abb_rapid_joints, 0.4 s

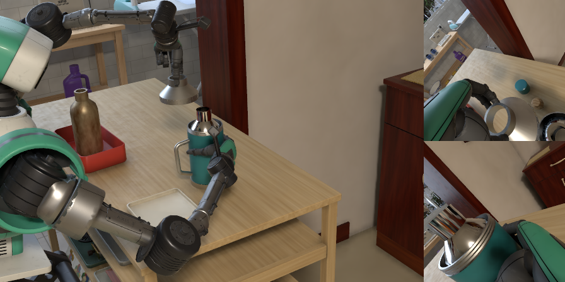R joints 58 22 -60 78 107 -20 25, 601 116 115, -16 97 -21, 99 16 1, 96, tips 16 -10 123, 22 106 124, 5 101 127, -12 101 122, -28 99 105. L joints 137 30 -111 87 87 -105 108, 563 191 308, 0 0 -100, -47 -88 1, 46, tips 15 -16 124, 24 -77 125, 6 -77 125, -10 -43 56, -22 -42 51. Torso joints 207. Base. Camera -106 -1211 834, 43 79 -42, 86 -50 -6
T_ROB_R: MoveAbsJ [58.4,21.9,-59.6,77.5,107.1,-20.3,24.6], vmax, fine, tool0;
T_ROB_R: g_MoveTo 96.0;
T_ROB_R: Set_thumb [16.2,-10.2,123.1];
T_ROB_R: Set_index [21.9,106.0,124.0];
T_ROB_R: Set_middle [4.9,101.2,126.7];
T_ROB_R: Set_ring [-11.8,101.1,122.5];
T_ROB_R: Set_little [-27.5,99.3,105.0];
T_ROB_L: MoveAbsJ [137.3,30.2,-111.0,86.6,87.1,-105.2,107.6], vmax, fine, tool0;
T_ROB_L: g_MoveTo 46.0;
T_ROB_L: Set_thumb [14.6,-16.2,124.3];
T_ROB_L: Set_index [23.9,-77.5,125.4];
T_ROB_L: Set_middle [6.4,-76.8,125.4];
T_ROB_L: Set_ring [-10.2,-42.5,55.9];
T_ROB_L: Set_little [-21.9,-42.0,51.1];
Set_torso [207.4];
Set_base [0.0,0.0,0.0];

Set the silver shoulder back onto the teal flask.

T_ROB_R: MoveAbsJ [58.9,22.0,-60.3,77.6,106.6,-20.1,25.5], vmax, fine, tool0;
T_ROB_R: g_MoveTo 83.8;
T_ROB_R: Set_thumb [13.2,18.8,125.1];
T_ROB_R: Set_index [20.8,79.4,128.9];
T_ROB_R: Set_middle [4.6,88.4,127.1];
T_ROB_R: Set_ring [-12.0,94.2,123.5];
T_ROB_R: Set_little [-27.8,100.0,104.6];
T_ROB_L: MoveAbsJ [132.6,9.0,-113.9,60.6,93.6,-110.1,114.8], vmax, fine, tool0;
T_ROB_L: g_MoveTo 31.2;
T_ROB_L: Set_thumb [17.1,-47.3,116.2];
T_ROB_L: Set_index [22.0,-60.7,122.5];
T_ROB_L: Set_middle [6.1,-61.0,120.4];
T_ROB_L: Set_ring [-10.3,-42.8,55.6];
T_ROB_L: Set_little [-21.2,-41.2,51.3];
Set_torso [206.4];
Set_base [0.0,-0.1,0.0];
